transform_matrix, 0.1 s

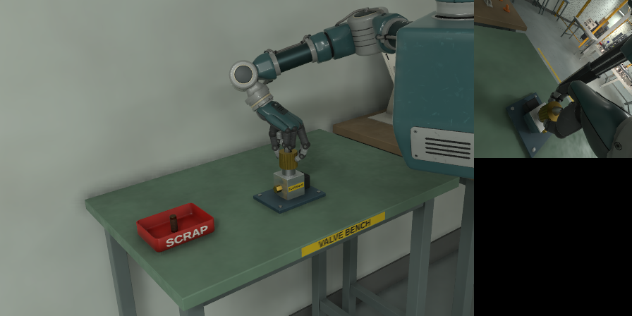R 468 -232 118, -1 0 -100, -100 -10 1, 35, tips 14 22 124, 24 71 125, 6 74 125, -10 40 61, -21 40 55. Base. Camera -107 854 604, 52 -77 -37, -84 -54 -6
matrix: 0.097 -0.995 -0.009 0.468 -0.995 -0.097 0.001 -0.232 -0.002 0.008 -1.000 0.118; gripper: 0.035; thumb: 0.014 0.022 0.124; index: 0.024 0.071 0.125; middle: 0.006 0.074 0.125; ring: -0.010 0.040 0.061; little: -0.021 0.040 0.055
base: 0.000 0.000 0.000

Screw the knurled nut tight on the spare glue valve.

matrix: -0.401 -0.916 -0.007 0.466 -0.916 0.401 0.007 -0.233 -0.003 0.009 -1.000 0.118; gripper: 0.020; thumb: 0.018 0.047 0.116; index: 0.022 0.059 0.122; middle: 0.006 0.060 0.120; ring: -0.010 0.040 0.059; little: -0.021 0.040 0.053
